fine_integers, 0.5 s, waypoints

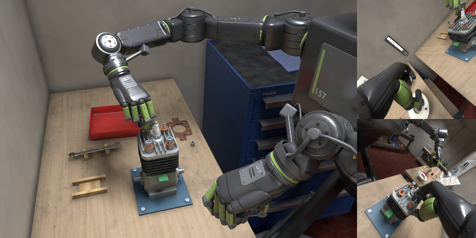R 495 -234 205, -5 20 -98, -24 95 20, 16, tips 15 31 124, 24 62 125, 6 62 125, -10 40 66, -22 39 60. L 435 135 233, 0 0 -100, -92 39 0, 18, tips 17 -23 106, 17 -70 108, 6 -44 74, -10 -40 66, -21 -39 60. Base. Camera 666 440 706, -31 -76 -57, -93 38 0
49487,-23392,20528,3849,-30798,-3182,1616,1480,3101,12419,2397,6222,12501,619,6212,12496,-999,4004,6564,-2160,3884,5981,43540,13457,23291,-17356,26121,14,1829,1702,-2345,10636,1729,-6970,10754,649,-4380,7407,-968,-4031,6586,-2095,-3935,5970,0,0,0

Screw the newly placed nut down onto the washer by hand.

49480,-23140,20646,9832,-28912,-3218,1672,1477,3067,12439,2407,6148,12491,617,6223,12501,-1004,3997,6586,-2141,3894,5931,43445,13585,23321,-17360,26134,-13,1848,1716,-2294,10646,1727,-6975,10750,651,-4387,7363,-973,-4039,6583,-2075,-3931,5968,-2,-3,-1
